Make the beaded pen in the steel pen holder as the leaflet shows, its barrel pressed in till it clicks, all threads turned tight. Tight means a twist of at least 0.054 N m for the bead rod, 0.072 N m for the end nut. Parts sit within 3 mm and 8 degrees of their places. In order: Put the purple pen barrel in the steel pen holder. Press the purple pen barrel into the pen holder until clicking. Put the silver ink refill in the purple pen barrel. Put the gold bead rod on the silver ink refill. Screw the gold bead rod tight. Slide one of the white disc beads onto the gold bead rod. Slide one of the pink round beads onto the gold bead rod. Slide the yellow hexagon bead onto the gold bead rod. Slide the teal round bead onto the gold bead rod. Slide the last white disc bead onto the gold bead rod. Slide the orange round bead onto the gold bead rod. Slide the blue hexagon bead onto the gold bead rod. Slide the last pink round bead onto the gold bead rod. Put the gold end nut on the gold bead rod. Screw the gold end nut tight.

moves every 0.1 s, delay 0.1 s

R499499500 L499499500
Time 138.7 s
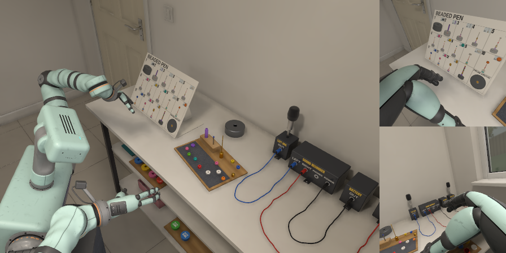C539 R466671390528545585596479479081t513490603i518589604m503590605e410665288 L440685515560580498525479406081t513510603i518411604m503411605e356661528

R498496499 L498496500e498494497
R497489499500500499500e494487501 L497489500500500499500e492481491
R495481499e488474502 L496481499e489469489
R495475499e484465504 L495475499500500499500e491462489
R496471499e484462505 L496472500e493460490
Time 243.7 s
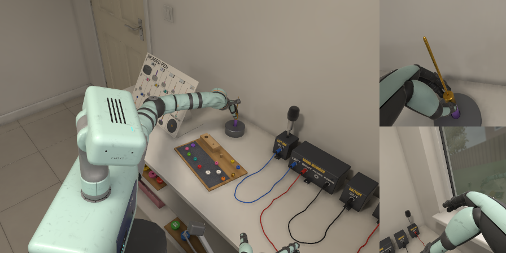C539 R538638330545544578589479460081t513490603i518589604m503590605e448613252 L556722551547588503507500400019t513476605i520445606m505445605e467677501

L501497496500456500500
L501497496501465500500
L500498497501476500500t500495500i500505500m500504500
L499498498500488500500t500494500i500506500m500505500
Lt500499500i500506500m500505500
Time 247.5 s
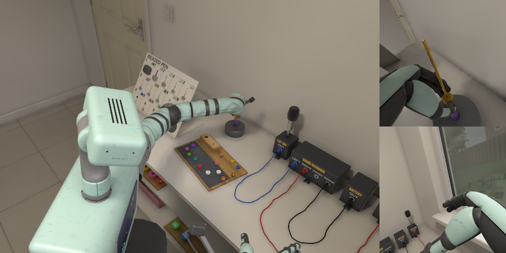C539 R539638330545544578589479460081t513490603i518589604m503590605e448613252 L557721551539588527557500418016t513476605i520446606m506447606e482683495

Lt500500499i500506500m500501500
Li499506500
Lt500490498i499503499m499505498
Lt501481495i498506497m499509496
Lt501482495i499505497m499507497
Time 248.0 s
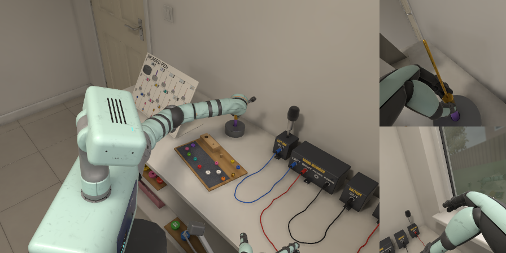C539 R538638330545544578589479460081t513490603i518589604m503590605e448613252 L556721551538588528559500419012t513475605i520451606m505450606e483683495

Lt501482494i498507497m500508497
Lt501481494i498508497
L498498500500505500500m500509496
L497498502499525500500t501480493
L497499503499545500500t501479492i498509496
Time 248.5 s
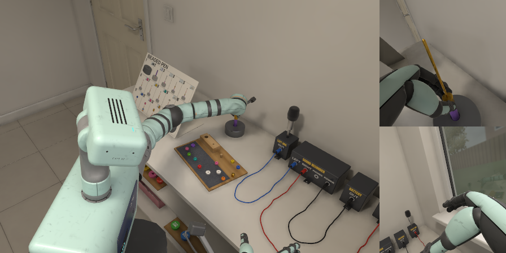C539 R539638330545544578589479460081t513490603i518589604m503590605e448613252 L556721551542588521546500411011t514474605i520451605m506451605e477681497

L497499502500553500500t500476491i498510496m499510495
L498498502500551500500t498474490m499510495
L498497501501532499500i498511496m499511495
L499497500t497476490
hold
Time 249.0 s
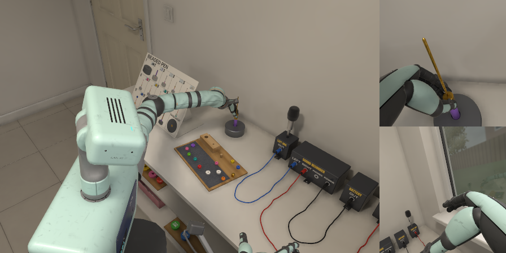C539 R538638330545544578589479460081t513490603i518589604m503590605e448613252 L556722552546588491480500402010t516473605i519450605m505451605e464675502

hold
hold
Lt496476490
hold
L498497498
Lt495476490
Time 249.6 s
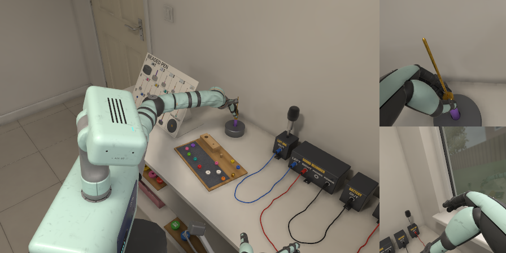C539 R538638330545544578589479460081t513490603i518589604m503590605e448613252 L556721552546588491480500402010t516473605i519450605m505451605e463675502

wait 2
Lt497488496i500506498m500506498
Lt501500500i500501500m500501500
Lt501501500i500499500m500499500
Lt500501500i499499500m500498500
Lt499502500i499498500m500497500
Lt499503500i499498500m500497500
Lt499503499i500497499m500496499
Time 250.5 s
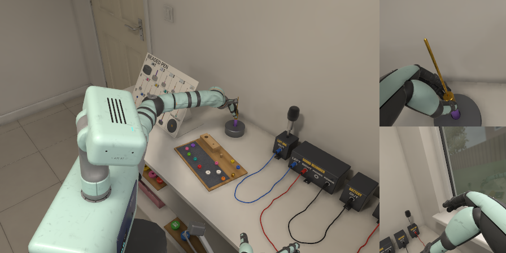C539 R538638330545544578589479460081t513490603i518589604m503590605e448613252 L556721551546588491480500402017t515477605i519446606m505448606e463675502

Lt498501499i501498499
Lm500498500
Lt498499500
L499498499500494500500
L499497498500483500500
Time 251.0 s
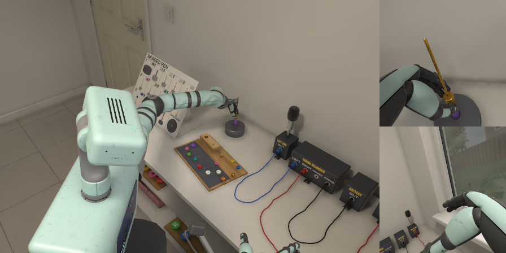C539 R538638330545544578589479460081t513490603i518589604m503590605e448613252 L556721552546588492484500401020t513477604i520445605m505444605e464675502

L499498496499469500500
L500498496500455500500
L501497496501453500500
L501496496501462500500
L501497497500476501500i500504500m500505500
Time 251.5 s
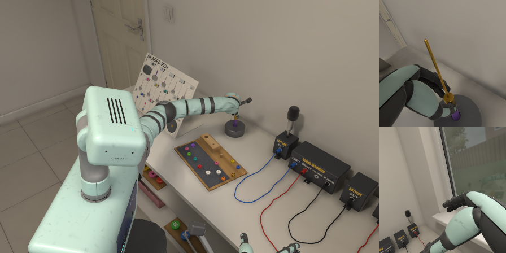C539 R539638330545544578589479460081t513490603i518589604m503590605e448613252 L556721551541588524552499414020t513477605i520444605m505445605e479681497

L499498498500490501500
L498498498i500504500m500506500
Li500505500m500506500
Lm500506500
Lm500500499
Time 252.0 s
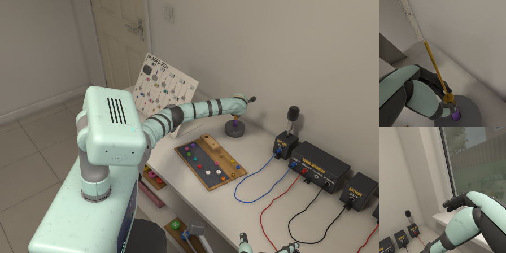C539 R538638330545544578589479460081t513490603i518589604m503590605e448613252 L556721551538588528559500419014t513477605i520450606m506451606e483682495

Lt501490498i499503499m500504497
Lt502482494i498507497m499509495
Lt502480493i498509496m499511495
Lt502481493i498510496
Lm499512494
Lt503481493
L499498500500512499500e486491508
L498499502500534499500t503480493i499511496
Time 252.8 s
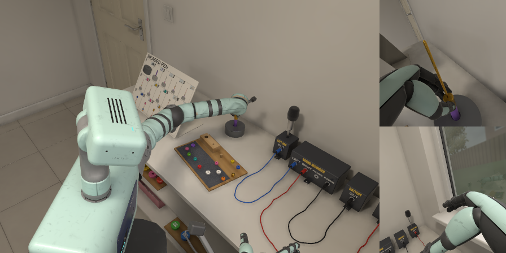C539 R539638330545544578589479460081t513490603i518589604m503590605e448613252 L556721551540588525553500415011t513474604i519451605m505451605e480681497

L497500503499549500500t502479492
L498499502499554500500
L500498501500544499500
L502497500501523499500t498480492i497512495m500509497
L502497498501507499500t499479492i497514494
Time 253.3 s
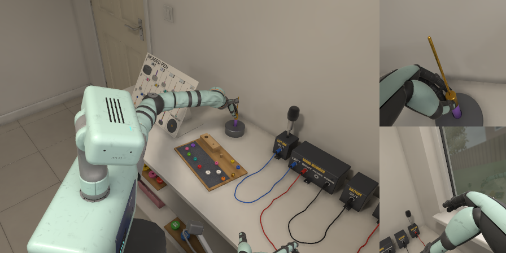C539 R538638331545544578589479461081t513490603i518589604m503590605e448613252 L555721552545589491481499402007t513472604i521450605m505456603e464673502

hold
Lt503481493i497515495
L500498498500500500500t506484494i497513496m500507497
hold
Lt506485494i498514495m499508496
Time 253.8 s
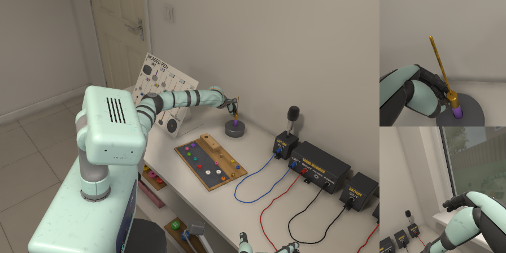C539 R538638330545544578589479460081t513490603i518589604m503590605e448613252 L555721552545589491480500402000t509466602i520451606m506458604e463673502

Lt506484494m498509496
hold
Lt503492497i498506498m500504498
Lt500500499i499500500m502499500
Lt500501500i499499500m501498500
Lt501502500i499499500m500497500
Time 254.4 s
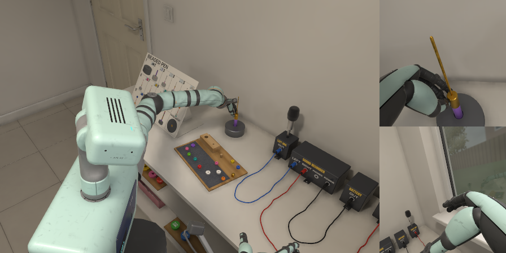C539 R538638330545544578589479460081t513490603i518589604m503590605e448613252 L555721552545589491480500402001t508467602i521450606m505458604e463673502

L501498498t501502500i499499499m501497499
Lt501504500i499498499m501496500
Lt503509502i499495499m501488501
Lt505511502m501486502
Lt506511502i500498500m500486502
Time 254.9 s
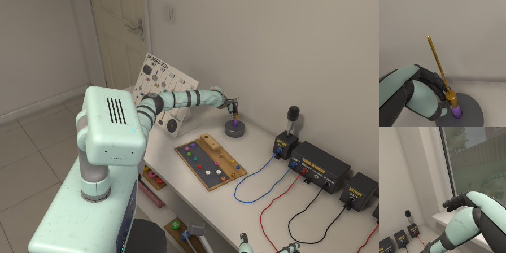C539 R538638330545544578589479460081t513490603i518589604m503590605e448613252 L556721552546589490480500402017t510475603i520444605m506446604e463673502

Lt503505501m499497501
L499497498500493500500t501499500i500501500m499502500
L501497496500482500500t499496500
L502497495500467500500m500502500
L501498495500454500500
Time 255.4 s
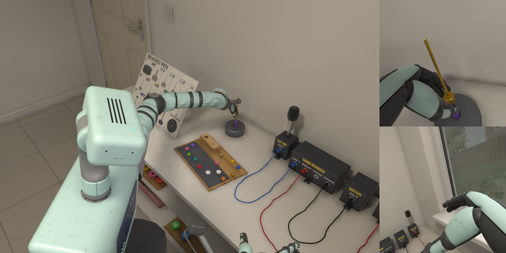C539 R538638330545544578589479460081t513490603i518589604m503590605e448613252 L556721551546589503507499400020t513477604i520444605m505444605e467674501

L501497496501454500500
L501497497501463500500t500501500
L500497497500477500500t500496500i500505500m500505500
L499497498500491500500
Li500505500m500505500
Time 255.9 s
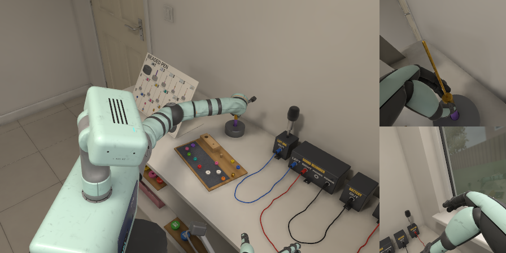C539 R539638330545544578589479460081t513490603i518589604m503590605e448613252 L557721551538588527559499419014t513475604i520448605m505448605e483681496

L498498499t500501500i500505500m500499500
Lt501496499i500502499m500502499
Lt501486496i499505498m499506497
Lt502482494i498507497m499508497
Lt501484495
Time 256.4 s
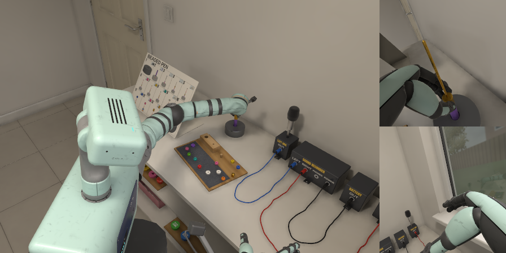C539 R538638330545544578589479460081t513490603i518589604m503590605e448613252 L557721551538588527559500419011t512473604i520450605m505449605e483681496

Lt502485495i498508497m500508497
L498498499
L497498501500514500500
L497499503500536500500
L496499503500551500500t502484494
L497499502499556500500t500481493i499508497m500507497
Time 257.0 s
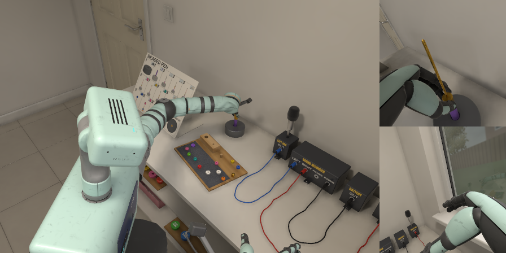C539 R538638330545544578589479461081t513490603i518589604m503590605e448613252 L556721551546589508517500402011t516474604i519450605m505451604e469675501

L499498502500542499500t497479492i499510497m500508497e478485505
L500497500501519498500t495478491i498512496m500509496
Li498512496m500508497
Lt495478491
L499498499500500500500
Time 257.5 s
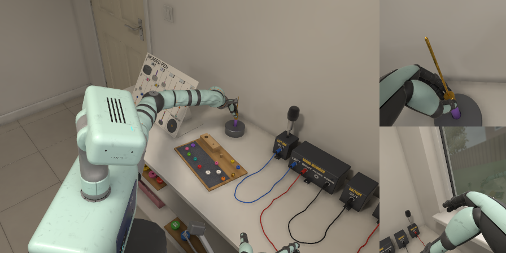C539 R538638330545544578589479460081t513490603i518589604m503590605e448613252 L556721552546589491480500402011t517473604i520449605m505451604e464671502

L499498499
hold
hold
Lt494478491
L499498499500500500500
hold
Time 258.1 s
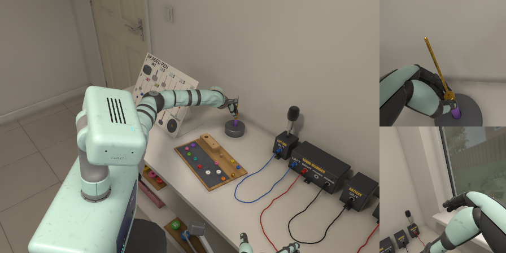C539 R538638330545544578589479460081t513490603i518589604m503590605e448613252 L556721552545589491481500402010t513473604i520449605m505451605e464671502

hold
Lt504482493i498514495m499509496
Lt509488495m499508496
Lt509489496
Lm499508496
Lt508490496i497511496m499507497
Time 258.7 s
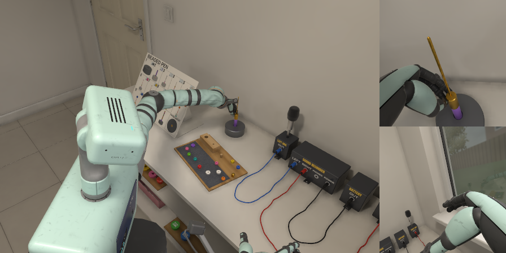C539 R538638330545544578589479460081t513490603i518589604m503590605e448613252 L555722552545589491481500402000t506461600i520451605m505454604e464671502

Lt507498499i498506498m499502499
Lt506510503i499498500m500494501
Lt505516504i500494500m500490502
Lt506518504i500494500
Lt508516504i500495500
Lt506509502i500498500m500499500
Lt502501500
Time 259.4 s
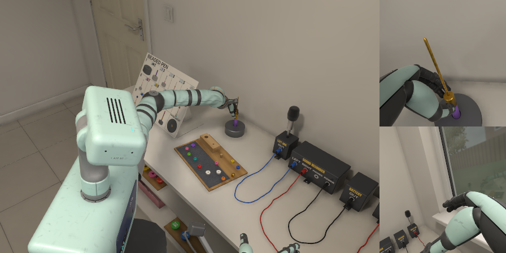C539 R539638330545544578589479460081t513490603i518589604m503590605e448613252 L556721551545589491480500402023t513480605i520444605m505444606e464671502

L498498500500497499500t499496500m500501499
L499497498500487499500
L500497496500474500500
L501497495500459500500
L501497496500452500500
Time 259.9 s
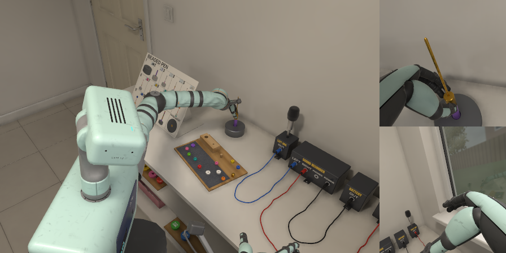C539 R538638330545544578589479460081t513490603i518589604m503590605e448613252 L556721551547588503509499400020t513477605i520444605m505445605e470673501

L501496496501459500500
L501497496501471500500t500495500i500504500m500504500
L499498498500485500500t500494500i500505500m500505500
Lt500494500i500505500m500505500
Lt500499500i500505500m501500500
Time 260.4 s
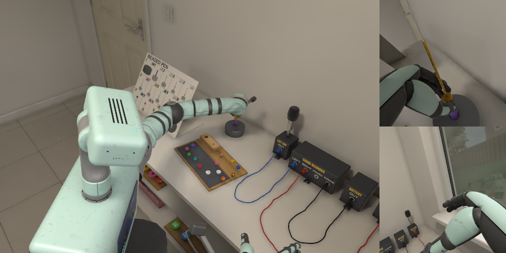C539 R539638330545544578589479460081t513490603i518589604m503590605e448613252 L557721551538588527559499419014t513475605i520448605m505448606e483679496

Lt500496499i500503500m500501500
Lt501486496i499504498m500505498
Lt502478492i498508497m499509496
L499498499t502477491i498509496m500509495
Lt503476490i498510496m500510495
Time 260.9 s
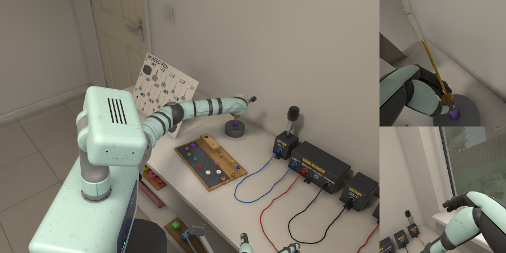C539 R539638330545544578589479460081t513490603i518589604m503590605e448613252 L557721551538588527559500419011t512472605i520450605m506449605e483679496

Lt503476490i498511496m499511495
L498498500500507500500
L497498502500527500500
L496499503500546500500
L496499503500555500500
L497498503500550500500e471480507
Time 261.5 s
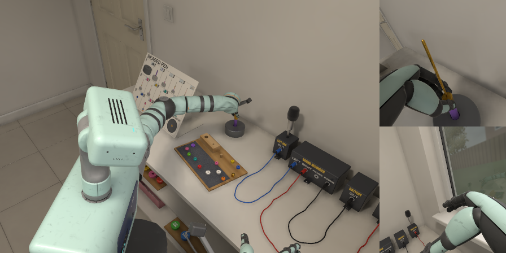C539 R538638330545544578589479461081t513490603i518589604m503590605e448613252 L556721551546589507516499401010t516472605i520450605m504450605e467672502

L499497502501529499500t496476490
hold
Lt491476490m501507498
L499496498
Lt496484494i499507497m501505498
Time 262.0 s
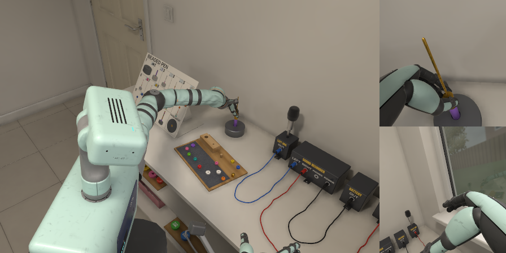C539 R539638330545544578589479460081t513490603i518589604m503590605e448613252 L556722552545589491480500402009t520472605i520450605m503451604e464669502

Lt499496499i500502499m500502499
Lt502501500i499500500m500500499
Lt502501500i499499500m499499499
Lt501501500i500499500m500498500
Lt501502500i500498500m500497500
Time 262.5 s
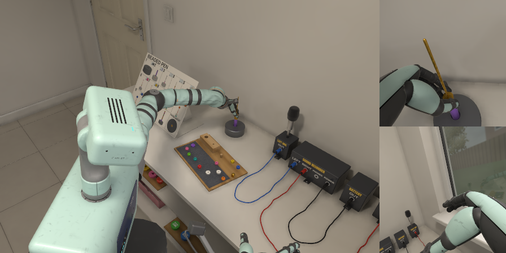C539 R538638330545544578589479460081t513490603i518589604m503590605e448613252 L556721551546588491480500402013t520475605i520448605m503450604e464669502

Lt498507500i500494500m500493501
Lt496510500i500489500m501488501
Lt494508499i500491500
Lm502494500
Lt496502499m501498500
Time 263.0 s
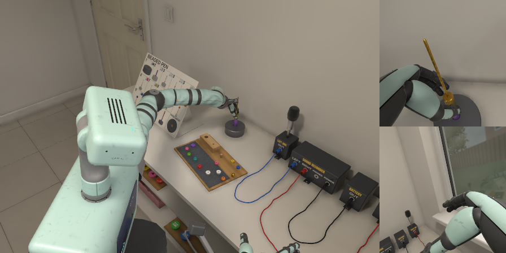C539 R538638330545544578589479460081t513490603i518589604m503590605e448613252 L556721552546588491480500402034t515484605i520437606m504438605e464669502

hold
L498496499
L495490500
L491484501
L488479501e491480503
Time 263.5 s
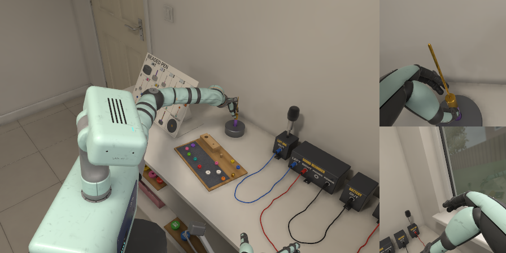C539 R538638330545544578589479460081t513490603i518589604m503590605e448613252 L554718552546588491480500402035t513485604i520437606m505437605e462666503

L488477501e491477500
L489480501
L493486500
hold
hold
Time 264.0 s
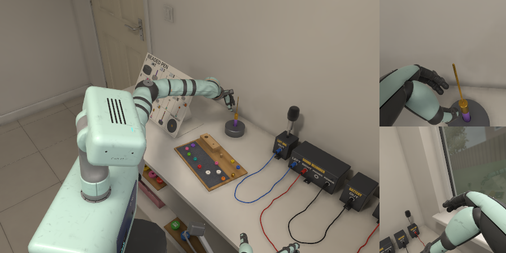C539 R538638330545544578589479460081t513490603i518589604m503590605e448613252 L551710553546588491480500402035t513485604i520437606m505437605e459659503

hold
hold
L498497499
Lt500504501i499495501m500505498
Lt500512501i497486501m499515488
Lt500520500i496479499m500524472
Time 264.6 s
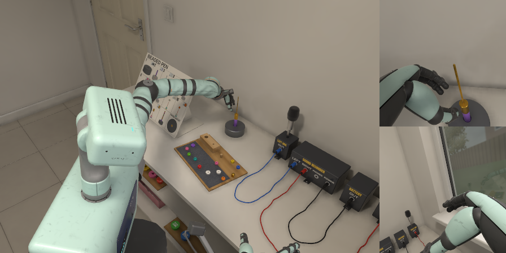C539 R538638330545544578589479460081t513490603i518589604m503590605e448613252 L550710553546588491480500402038t513487605i520433606m505441603e458659503

Lt500520498i495481497m500520466
Lt500514498i495488497m501510472
Lm501503488
Lm500501495
Lt500501500m500500497
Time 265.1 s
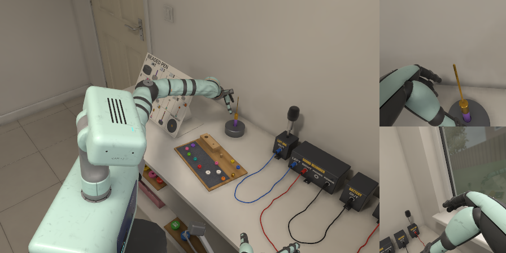C539 R538638330545544578589479460081t513490603i518589604m503590605e448613252 L550710553546588491480500402060t513510603i513411604m505464564e459659503

hold
hold
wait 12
L490497494500502500500t500499500i500504501
L480496487499504499500t500494501i500511497
L470497478499506498500t500491499i500517489
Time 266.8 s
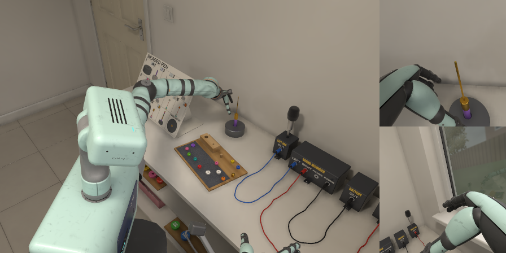C539 R539638330545544578589479460081t513490603i518589604m503590605e448613252 L547710550546588489477499403055t513508604i513417604m505464562e453659503

L463498470499508498500t500488494i500514487
L465501463499509498500t500487488i501510491
L471507457499510498500t500489488i501510497
L477512453499510498500t500489492e463525489
L479514451498510498500t501490497e467527487
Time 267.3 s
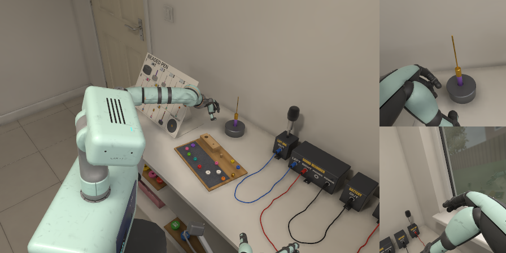C539 R538638330545544578589479460081t513490603i518589604m503590605e448613252 L530713530547586481462500407026t513489592i514438592m505464562e428669500

L481515450498510498500t500498500i501504499
L482516450498510498500t500497499i501507498m500500498
L482517450498510498500t500498499i500501500m500499500
L483517450498510498500t500497499i499498501
L484517449498510498500m500500501
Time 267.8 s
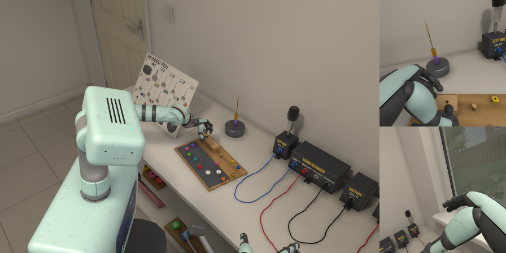C539 R538638330545544578589479460081t513490603i518589604m503590605e448613252 L520722503546584471447500415018t513483590i514441591m505463562e413679491

L485517450498510498500
L487520455498509499500
L491521462498508499500
L497520475
L502518488499502500500
